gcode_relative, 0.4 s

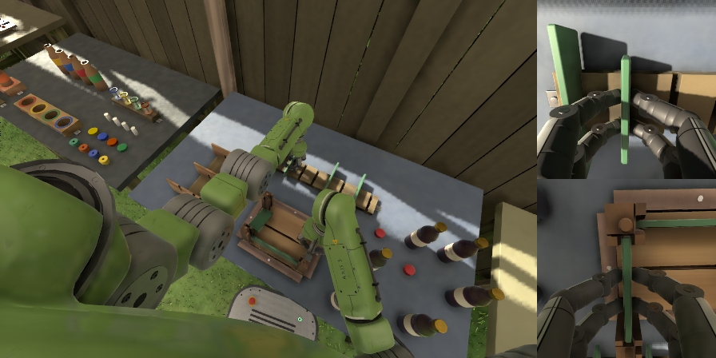R 331 -47 88, 0 1 -100, 19 98 1, 6, tips 19 -10 146, 18 12 147, -18 12 146, -18 -10 146. L 636 104 37, -1 0 -100, -21 -98 0, 2, tips 19 7 146, 18 -10 146, -18 -10 146, -18 8 146. Base. Camera 98 22 794, 49 16 -85, 32 -95 0

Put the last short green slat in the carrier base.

T1 G91 G1 X0.1 Y0.7 Z0.5 A0.0 B0.0 C0.0 S17.3
T1 M100 (thumb) 0.0 -5.9 0.1
T1 M100 (index) 0.0 4.6 0.2
T1 M100 (middle) 0.0 4.5 0.2
T1 M100 (ring) 0.0 -6.3 0.0
T2 G91 G1 X0.0 Y0.0 Z0.0 A0.0 B0.0 C0.0 S0.0
T2 M100 (thumb) 0.0 0.5 0.9
T2 M100 (ring) 0.0 0.8 1.1
